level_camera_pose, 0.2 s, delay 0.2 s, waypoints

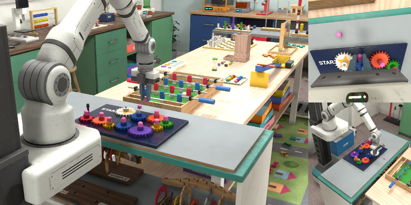R -36 542 1576, 0 100 1, 87 1 -49, 17. Base. Camera 637, 0 34 94, 100 0 0
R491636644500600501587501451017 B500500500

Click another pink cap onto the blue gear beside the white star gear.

R485637628500600501587501451000
